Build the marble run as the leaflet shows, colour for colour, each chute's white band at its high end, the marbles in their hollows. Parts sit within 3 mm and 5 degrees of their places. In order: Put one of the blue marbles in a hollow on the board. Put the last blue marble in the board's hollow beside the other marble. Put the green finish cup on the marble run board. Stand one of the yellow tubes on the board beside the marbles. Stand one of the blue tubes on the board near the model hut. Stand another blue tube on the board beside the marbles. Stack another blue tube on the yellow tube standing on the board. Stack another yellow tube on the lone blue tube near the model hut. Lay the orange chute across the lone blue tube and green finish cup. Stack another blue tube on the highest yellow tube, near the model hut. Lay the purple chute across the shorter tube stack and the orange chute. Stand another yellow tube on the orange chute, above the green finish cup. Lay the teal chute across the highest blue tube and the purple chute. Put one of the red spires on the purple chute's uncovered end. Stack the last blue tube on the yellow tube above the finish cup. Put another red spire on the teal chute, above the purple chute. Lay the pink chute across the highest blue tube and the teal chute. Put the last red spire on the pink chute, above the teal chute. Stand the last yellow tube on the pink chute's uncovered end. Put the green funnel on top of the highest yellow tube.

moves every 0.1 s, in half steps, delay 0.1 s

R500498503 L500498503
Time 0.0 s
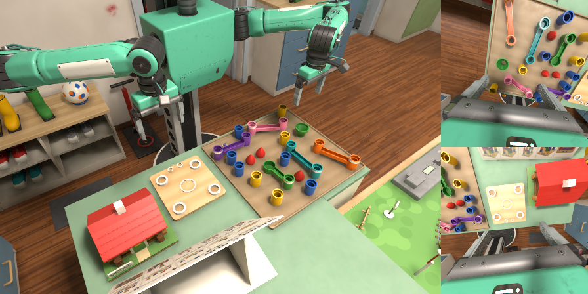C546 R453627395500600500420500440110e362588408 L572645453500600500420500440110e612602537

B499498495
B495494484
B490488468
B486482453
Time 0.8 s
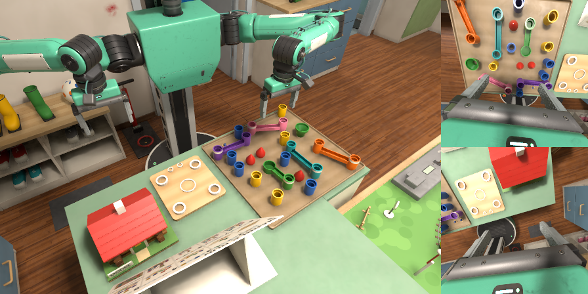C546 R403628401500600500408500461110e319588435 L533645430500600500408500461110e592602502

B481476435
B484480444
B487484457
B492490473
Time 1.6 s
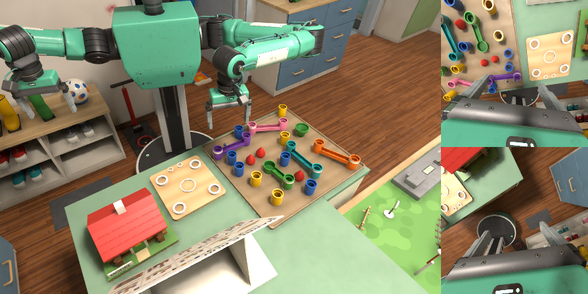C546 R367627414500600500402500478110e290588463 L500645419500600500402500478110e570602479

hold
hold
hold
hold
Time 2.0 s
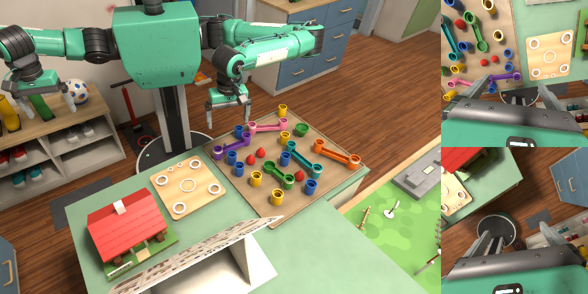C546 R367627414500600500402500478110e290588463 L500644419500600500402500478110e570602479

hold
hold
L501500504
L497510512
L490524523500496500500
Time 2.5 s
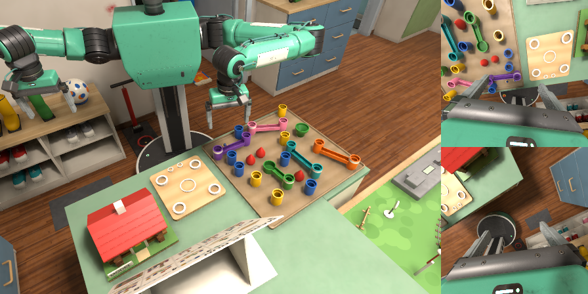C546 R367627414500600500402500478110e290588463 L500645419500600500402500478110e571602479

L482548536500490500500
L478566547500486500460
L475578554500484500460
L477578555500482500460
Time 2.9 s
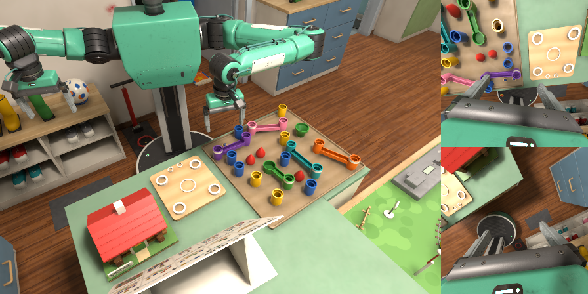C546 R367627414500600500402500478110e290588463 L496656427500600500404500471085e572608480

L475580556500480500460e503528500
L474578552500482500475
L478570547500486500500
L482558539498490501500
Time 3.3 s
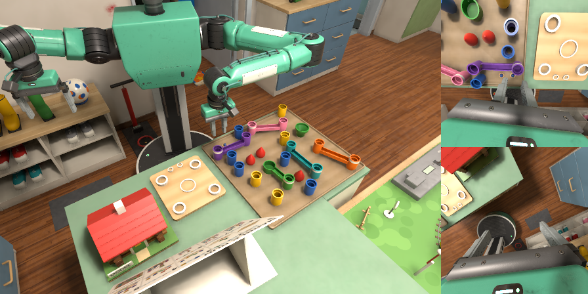C546 R367627414500600500402500478110e290588463 L490673438501600500409501459030e573615480

L488540527498494501500
L493524518
L497510510
hold
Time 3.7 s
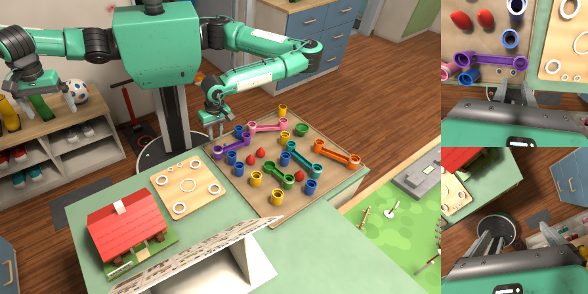C546 R367627414500600500402500478110e290588463 L488681443500600499411500455030e573618480

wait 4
L501498502
hold
hold
L502518506
L502542509
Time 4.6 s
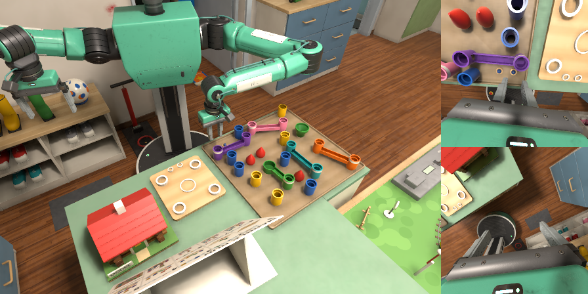C546 R367627414500600500402500478110e290588463 L488683443500600499411500455030e573619480

L502562509
L502566506
L501548504e495522496
L500524503500500500500e498508497
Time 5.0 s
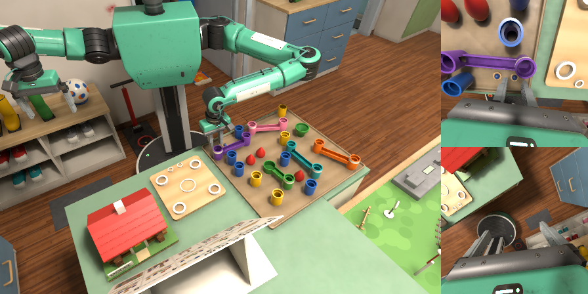C546 R367627414500600500402500478110e290588463 L488695444500600500411500455030e573625480

Le498500497
L501500502
hold
hold
L501504502500500500489
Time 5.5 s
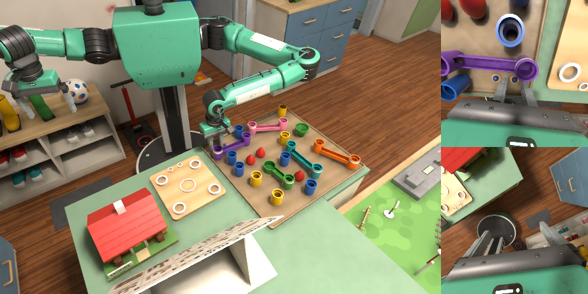C546 R367627414500600500402500478110e290588463 L488696444500600500411500455030e573625480

L502510499
L500516500
L501516502
L501512502
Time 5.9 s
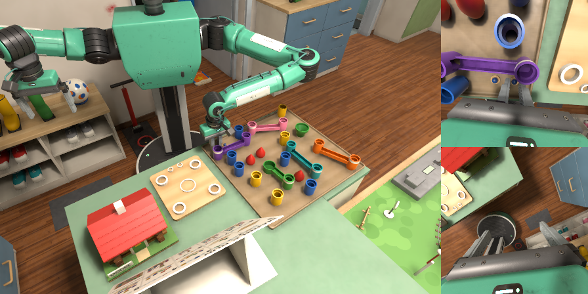C546 R367627414500600500402500478110e290588463 L488699444500600500411500455019e573627480

L501506502
hold
hold
L501500502500500500481
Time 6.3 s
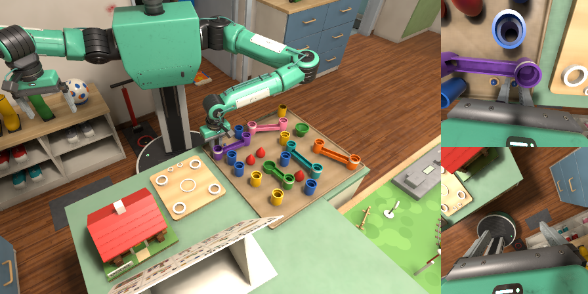C546 R367627414500600500402500478110e290588463 L488700444500600500411500455019e572627480

hold
hold
hold
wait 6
L500478503
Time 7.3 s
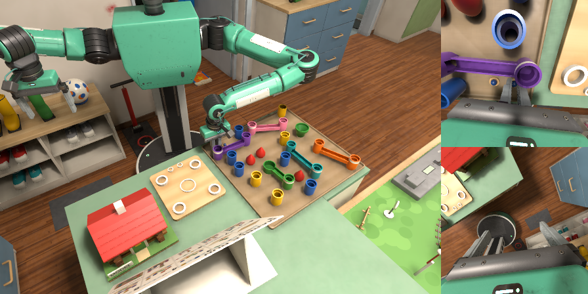C546 R367627414500600500402500478110e290588463 L488700444500600500411500455012e572627480

L498454501
L487426492500506500500
L468412481500514500500
Re503496498 L442426463500520500500e453458445
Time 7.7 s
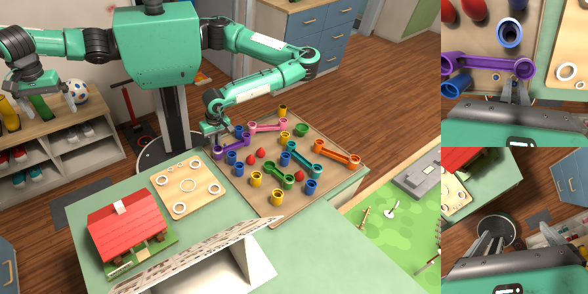C546 R367627414500600500402500478110e290588463 L487689442500600500409500458012e571621477

L421450452500522500500
L409478443500522500500
L405496441500524500500
L407508440498524501500
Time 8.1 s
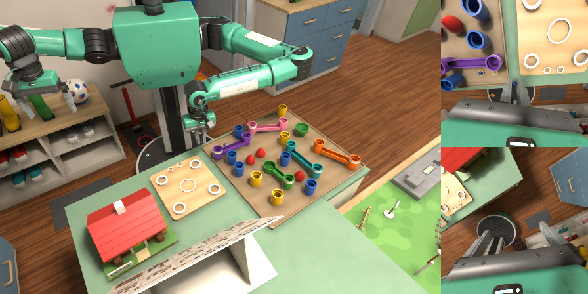C546 R367627414500600500402500478110e290588463 L470680432501600501404501473012e554618461

L408514441498522501500e411508439
L417518447498518501500e413510448
L429522456498514501500e421514459
L453524471498508501500
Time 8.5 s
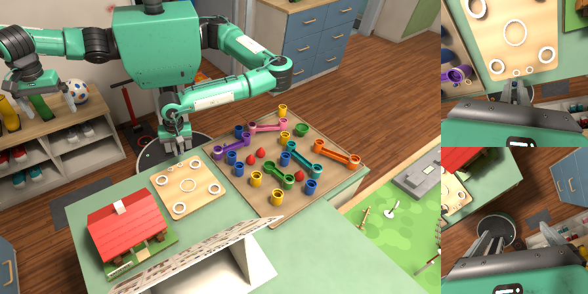C546 R367627414500600500402500478110e290587463 L453683421501600501401501486012e540619452

L475520484
L492512493
hold
hold
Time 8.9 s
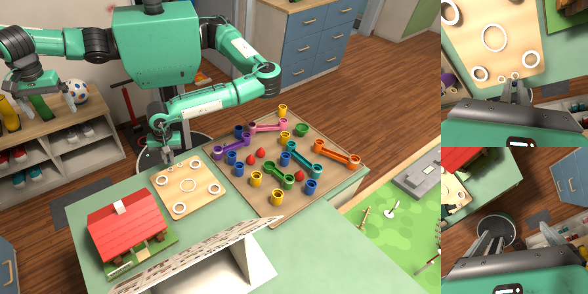C546 R367627414500600500402500478110e290587463 L445687416500600500401500490012e533622448

hold
L500514503
L498528504
L500536503
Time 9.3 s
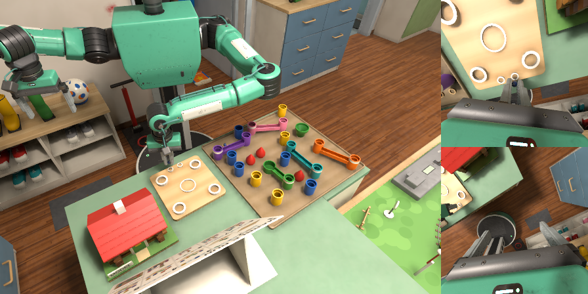C546 R367627414500600500402500478110e290587463 L445690416500600500401500490012e532624448

L501534502
L501524502
L500512503
hold
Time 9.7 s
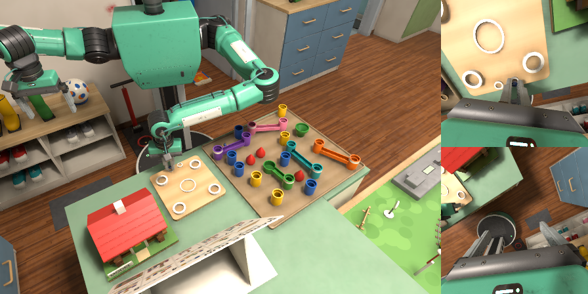C546 R367627414500600500402500478110e290587463 L445696416500600500401500490012e532626448

hold
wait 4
L501496502
hold
hold
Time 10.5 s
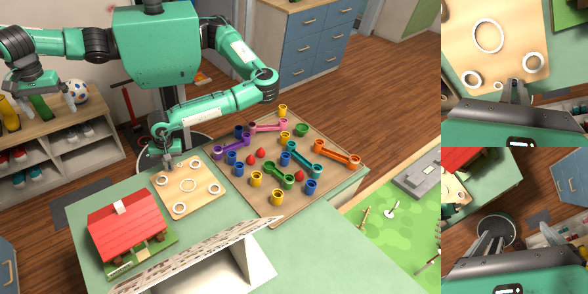C546 R367627414500600500402500478110e290587463 L445695416500600500401500490012e532627448

hold
L502504503
L502508503
L502508503
L501506502
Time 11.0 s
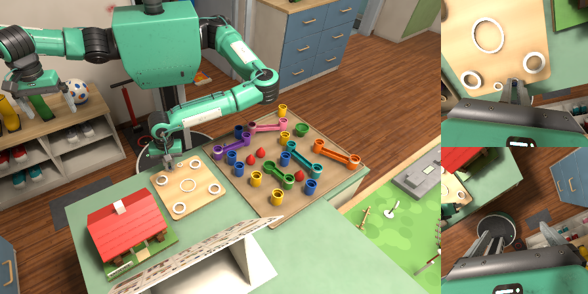C546 R367627414500600500402500478110e290587463 L445697416500600500401500490012e532627448

L501504502
hold
hold
L501498502500500500516
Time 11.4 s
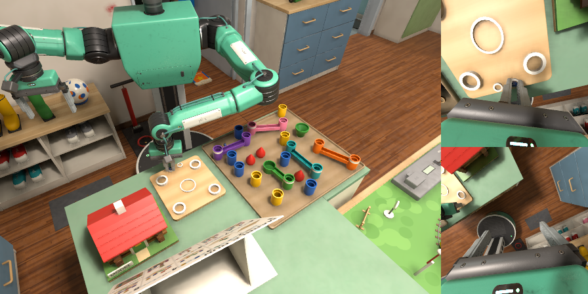C546 R367627414500600500402500478110e290587463 L445698416500600500401500490012e532628448

hold
hold
hold
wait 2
L501478504
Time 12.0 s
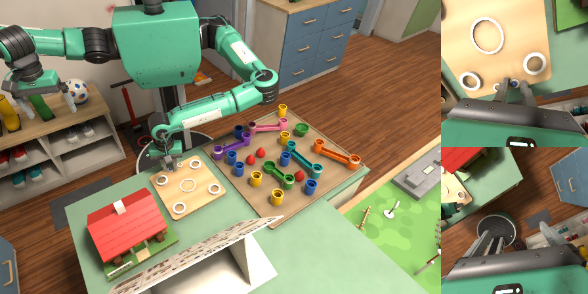C546 R367627414500600500402500478110e290587463 L445698416500600500401500490028e532628448

L504456505
L518434514500494500500e523460508
L539428525500488500500e543454517
L564440542500482500500
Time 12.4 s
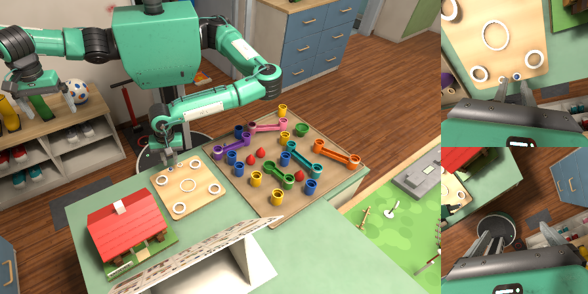C546 R367628414500600500402500478110e290587463 L447688418500600500401500487028e534623449

L584462555500476500500
L594482562500474500500
L595494563500474500500
L597502565500472500500e587496572
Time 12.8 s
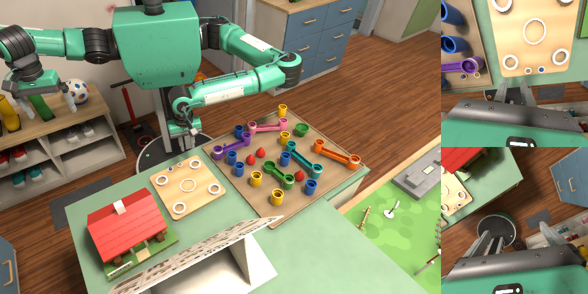C546 R367627414500600500402500478110e290588463 L467681431500600499405500468028e555618462

L597504565502472499500
L595506563502472499500
L594512562500474500500
L585524556500480500500
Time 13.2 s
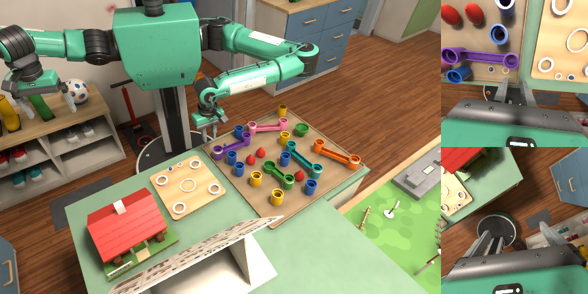C546 R367627414500600500402500478110e290588463 L487682443500600499414500450028e573619480

L571530547502486499500e550510573
L543530530502492499500
L521526514
L505518506
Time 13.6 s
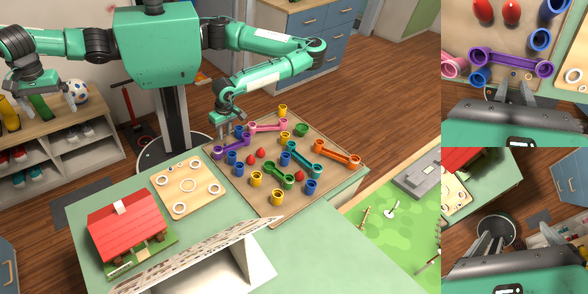C546 R367627414500600500402500478110e290588463 L498689450500600500417500444028e580621491

hold
hold
hold
L500508500500500500503
L500518500
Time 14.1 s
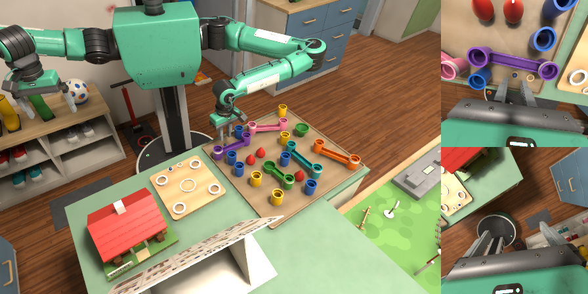C546 R367627414500600500402500478110e290588463 L498690450500600500417500444031e580622491

L500524500
L500526503
L500522503
L501514502
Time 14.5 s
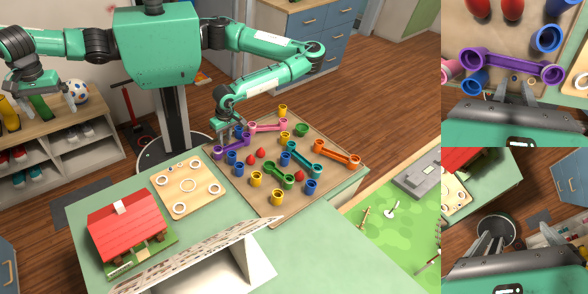C546 R367627414500600500402500478110e290588463 L497695450500600500417500444031e580624491

hold
hold
hold
L501504502500500500488
